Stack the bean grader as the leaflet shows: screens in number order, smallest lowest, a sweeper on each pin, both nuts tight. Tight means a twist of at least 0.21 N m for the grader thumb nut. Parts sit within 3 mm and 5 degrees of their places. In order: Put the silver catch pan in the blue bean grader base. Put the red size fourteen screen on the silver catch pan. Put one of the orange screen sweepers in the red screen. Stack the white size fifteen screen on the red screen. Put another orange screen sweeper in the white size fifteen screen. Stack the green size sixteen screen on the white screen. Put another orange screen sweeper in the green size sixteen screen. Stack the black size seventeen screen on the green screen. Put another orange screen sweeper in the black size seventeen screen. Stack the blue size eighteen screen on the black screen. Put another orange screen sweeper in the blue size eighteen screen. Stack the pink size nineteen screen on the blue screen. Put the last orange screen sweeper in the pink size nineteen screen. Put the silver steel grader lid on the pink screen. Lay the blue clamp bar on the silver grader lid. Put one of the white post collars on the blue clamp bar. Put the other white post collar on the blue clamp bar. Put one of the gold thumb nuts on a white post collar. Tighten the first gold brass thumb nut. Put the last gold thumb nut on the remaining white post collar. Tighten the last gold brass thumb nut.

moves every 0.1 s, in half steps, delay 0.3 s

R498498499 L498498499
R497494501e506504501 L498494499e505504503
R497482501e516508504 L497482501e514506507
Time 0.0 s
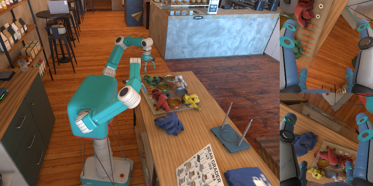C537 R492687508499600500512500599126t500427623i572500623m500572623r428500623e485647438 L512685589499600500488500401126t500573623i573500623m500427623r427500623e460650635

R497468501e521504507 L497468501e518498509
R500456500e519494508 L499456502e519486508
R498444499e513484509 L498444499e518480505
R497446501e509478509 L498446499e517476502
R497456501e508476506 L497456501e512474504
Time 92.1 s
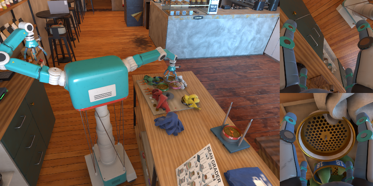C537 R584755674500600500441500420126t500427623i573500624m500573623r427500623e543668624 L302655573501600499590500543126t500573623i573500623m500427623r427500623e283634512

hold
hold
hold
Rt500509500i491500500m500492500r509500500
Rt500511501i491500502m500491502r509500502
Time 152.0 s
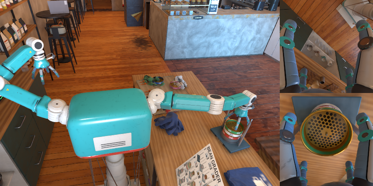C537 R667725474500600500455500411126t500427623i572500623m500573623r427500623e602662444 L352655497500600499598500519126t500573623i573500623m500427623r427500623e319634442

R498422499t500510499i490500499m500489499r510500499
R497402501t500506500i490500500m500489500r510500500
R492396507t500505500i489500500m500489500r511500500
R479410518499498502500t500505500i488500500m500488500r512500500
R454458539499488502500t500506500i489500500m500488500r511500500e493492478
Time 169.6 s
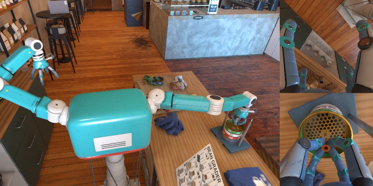C537 R668727473500600500427500431011t500488623i511500622m500513622r486500622e602663445 L351655495500600499598500520126t500573623i573500623m500427623r427500623e319634440

R502524501t499508496m496487493
R500520500498500499500t499508496i493500497m496488494r514500493
R501516498t499508496i494500497m496488494
R500512500t499507496m496489494r513500493
R500510500t499507496i495500497m496489494
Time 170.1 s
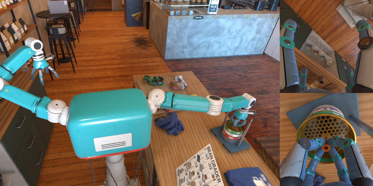C537 R668731474500600500427500431011t500488623i512500622m500513623r486500623e602666447 L351655495500600499598500520126t500573623i573500623m500427623r427500623e319634440

R501512498t499507497i495500498m496489495
R501510498t499508496i494500497m496488494r515500492
R498508499t499509495i492500496m496487493r516500491
Rt499508495i493500496m496488493r514500492
R501500498t499508496i493500497m496487494r514500493
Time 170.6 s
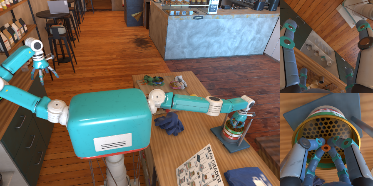C537 R668736474500600500427500431012t500488623i512500622m500513623r486500623e602668448 L351655495500600499598500520126t500573623i573500623m500427623r427500623e319634440

Rt499509496i492500497m496487493r517500491
R500498500t499511494i489500494m496483490r520500488
Rt499507496i492500496m497489494r514500493
Rt500502499i498500499m499497499r503500499
R500496500t500499500i501500500m500501500r499500500
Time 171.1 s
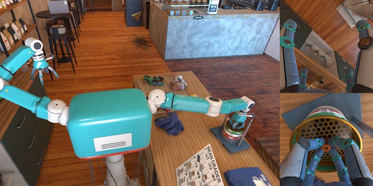C537 R668737473500600500427500431011t500488623i512500622m500513623r486500622e602669448 L351655495500600499598500520126t500573623i573500623m500427623r427500623e319634440

R500494500t500497500i503500500m500502500r498500500
R500490500t500496500i504500500m500503500r497500500
R500472500t500494500i506500500m500506500r495500500
R500448500t500487500i514500500m500514500r486500500e499480488
R499418497t500480500i521500501m500521500r479500500
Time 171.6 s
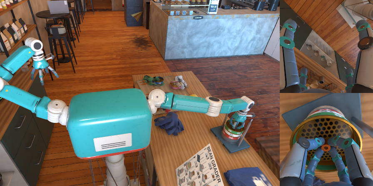C537 R668736474500600500427500431015t500486623i513500623m500515623r484500623e602669448 L351655495500600499598500520126t500573623i573500623m500427623r427500623e319634440

R499400497t500475500i527500501m500526500r474500500
R498392499t500473500i529500500m500528500r472500500
R499390502499502502500t500473500i529500500m500529500r471500500
R497390505499504502500t500473500i529500500m500529500r471500500
R492396519500508500500t500481499i521500499m500521499r480500499
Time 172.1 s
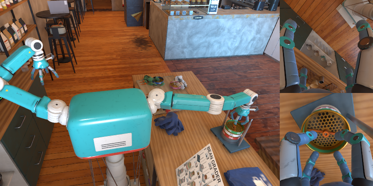C537 R668720473500600500427500431057t500464623i534500623m500534623r465500623e602660445 L351655495500600499598500520126t500573623i573500623m500427623r427500623e319634440

R484408543500516500500t500489499e498472530
R476430562500524500500
R468464569500530500500t500499500
R462496568499532502500i501500500
R454520566499532502500
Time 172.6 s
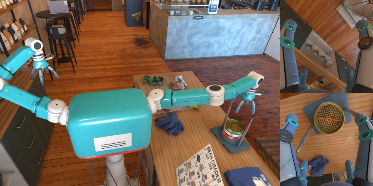C537 R666691478500600500423500437126t500428623i571500623m500571623r428500623e601649449 L351655495500600499598500520126t500573623i573500623m500427623r427500623e319634440

R448536568500534500500
R445544570500536500500
R442546576500536500500e504510514
R441546577500534500500
R443546578502534501500
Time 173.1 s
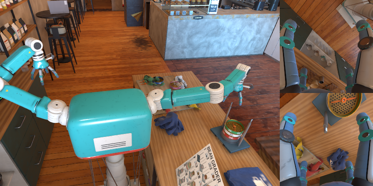C537 R655691498500600500407500462126t500427623i573500623m500572623r428500623e601647451 L351655495500600499598500520126t500573623i573500623m500427623r427500623e319634440

R441548577502536501500
R444544572500536500500
R457534556500536500500
R464528547500534500500
R459538553502526501500
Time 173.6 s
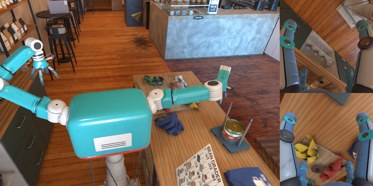C537 R639705520500600500400500495126t500427623i573500623m500572623r428500623e601647458 L351655495500600499598500520126t500573623i573500623m500427623r427500623e319634440

R453546559502520501500
R461538547500514500500
R476526528500508500500
R490510511
R500500500500502500500
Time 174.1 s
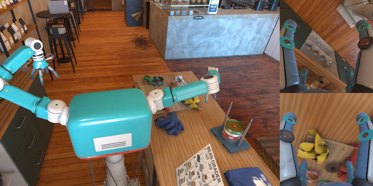C537 R627717536500600500403500523126t500427623i573500623m500572623r428500623e600646471 L351655495500600499598500520126t500573623i573500623m500427623r427500623e319634440

hold
R500498500
B502500499
B511500497
B522500493
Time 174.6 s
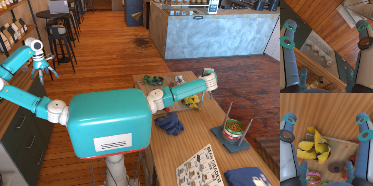C537 R624720540500600500404500527126t500427623i573500623m500572623r428500623e599646475 L351655495500600499598500520126t500573623i573500623m500427623r427500623e319634440

B526500490
B519500491
hold
hold
hold
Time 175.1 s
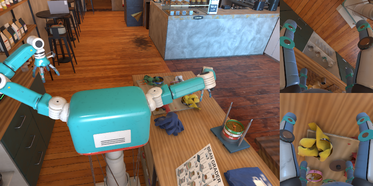C537 R623720546500600500404500528126t500427623i573500623m500572623r428500623e598646482 L350655504500600499598500519126t500573623i573500623m500427623r427500623e317634449

hold
hold
hold
hold
hold
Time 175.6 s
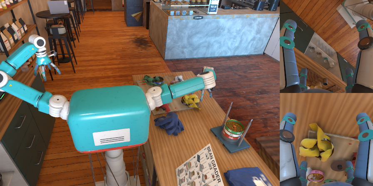C537 R624720545500600500404500529126t500427623i573500623m500572623r428500623e597646482 L351654507500600499598500518126t500573623i573500623m500427623r427500623e317634453

R500498500
hold
R497502505500502500500 B500500500
R493508514500506500500
R487520534500510500500
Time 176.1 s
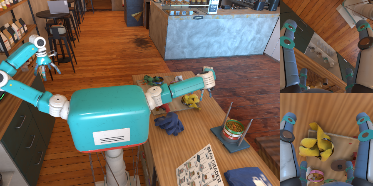C537 R624720546500600500404500529126t500427623i573500623m500572623r428500623e597646482 L351655507500600499598500518126t500573623i573500623m500427623r427500623e317634453

R479534557500516500500 L501498503
R472544571500520500500
R468546574500522500500
R468546574500522500500
R471544573501522498500
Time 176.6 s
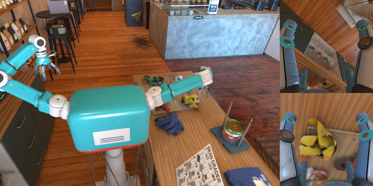C537 R621725554500600499407500537126t500427623i573500623m500572623r428500623e595647491 L351655507500600499598500518126t500573623i573500623m500427623r427500623e317634453

R473538563501520498500
R481526544502514501500
R490514524502508501500
R495504509
hold
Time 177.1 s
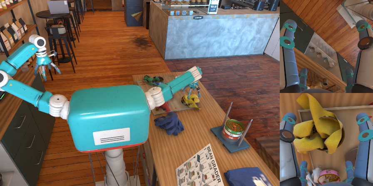C537 R613738574500600499416501555126t500427623i573500623m500572623r428500623e585656513 L351655508500600499598500518126t500573623i573500623m500427623r427500623e317634453

hold
R503510499
R504528500
R503550504
R504562505
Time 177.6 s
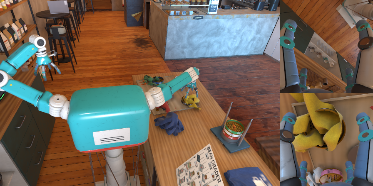C537 R611740577500600500418500558126t500427623i573500623m500572623r428500623e583659516 L351655507500600499598500518126t500573623i573500623m500427623r427500623e317634453

R503560504
R502550501
R501534498
R499522497
R500510500
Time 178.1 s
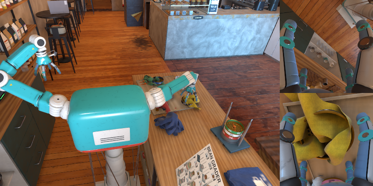C537 R612754578500600500418500558126t500427623i573500623m500572623r428500623e580671520 L351655508500600499598500518126t500573623i573500623m500427623r427500623e317634453

hold
R500496500500498500500
hold
hold
R499498497t500505500i496500500m500496500r504500500 L499498497
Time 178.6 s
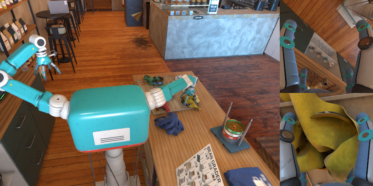C537 R613760578500600500418500558126t500427623i573500623m500572623r428500623e578677522 L351655508500600499598500518126t500573623i573500623m500427623r427500623e317634453

R498498499t500512500i488500500m500488500r512500500
Rt500510503i486500504m500486504r514500504
Rt500501500i499500500m500499500r501500500
Rt500508502i486500502m500486502r514500502
Rt500524501i461500499m500462499r538500499
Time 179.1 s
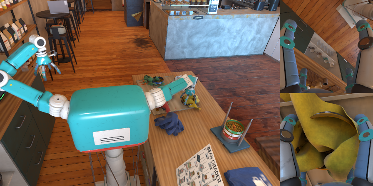C537 R612760578500600500418500557121t500433623i567500624m500567624r433500624e578677522 L351655508500600499598500518126t500573623i573500623m500427623r427500623e317634453

Rt500540498i441500490m500442490r558500490
Rt500540498i441500489m500441489r559500489
R501494498i441500489
R501478498
R502456496501500498500
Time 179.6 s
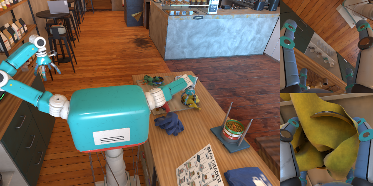C537 R612760578500600500418500557112t500437624i563500624m500563624r437500624e578677522 L351655507500600499598500518126t500573623i573500623m500427623r427500623e317634453

R502436479501494498500
R506430455500486500500
R511448429500478500500e545418436
R513468412500470500500
R514470405500464500500
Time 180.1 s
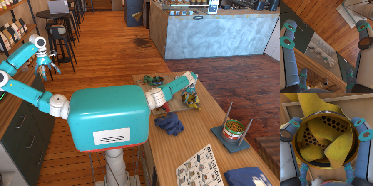C537 R613752576501600500417501555112t500437624i563500624m500563624r437500624e582667518 L351655508500600499598500518126t500573623i573500623m500427623r427500623e317634453

R517464407500464500500
R522454412499464502500
R522448416499462502500
R523440417500462500500
R525436418500464500500
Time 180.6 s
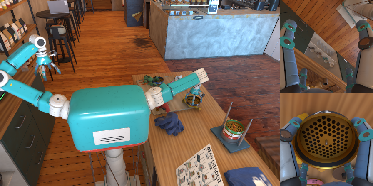C537 R616741554501600500405501530112t500437624i563500624m500563624r437500624e594650496 L351655508500600499598500518126t500573623i573500623m500427623r427500623e317634453

R526432421500464500500
R526430425499464502500
R524428429499462502500e498506418
R525426432500462500500e495508425
R528426434500464500500e490502434
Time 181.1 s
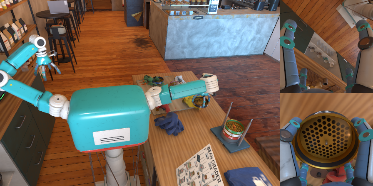C537 R623725531501600501400501494112t500437624i563500624m500563624r437500624e599645468 L351655507500600499598500518126t500573623i573500623m500427623r427500623e317634453

R531428433498464499500e489502444
R536430431498462499500e489504451
R539430430500462500500
R544432430500464500500
R545440431500464500500
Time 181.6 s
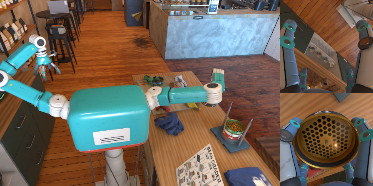C537 R630706512501600500408501460112t500437624i563500624m500563624r437500624e597646448 L351655507500600499598500518126t500573623i573500623m500427623r427500623e317634453

R549452429500462500500
R554462424500462500500e495502484
R556478419500462500500e495496488
R557494417500464500500e493490492
R550510427498468499500
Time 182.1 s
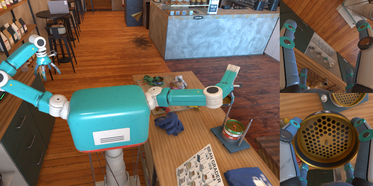C537 R642689492501600501428501430112t500437624i563500624m500563624r437500624e594645439 L351655507500600499598500518126t500573623i573500623m500427623r427500623e317634453

R538522445498474499500
R523532469500484500500
R508536489
R502522496
hold
